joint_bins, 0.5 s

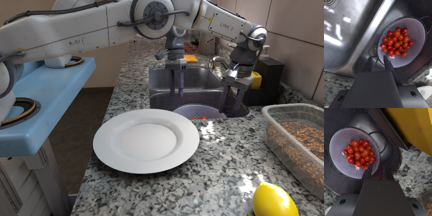R joints -16 71 39 5 75 -29, 838 -1 165, -10 5 -99, 69 -71 -11, 32. L joints 6 38 112 27 33 12, 689 166 163, 1 -25 -97, 65 -73 19, 32. Torso joints 728. Camera 582 -571 506, 6 88 -48, 100 -7 -2

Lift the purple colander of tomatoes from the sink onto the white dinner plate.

128 128 128 128 128 126 103 128 129 127 128 128 129 103 128
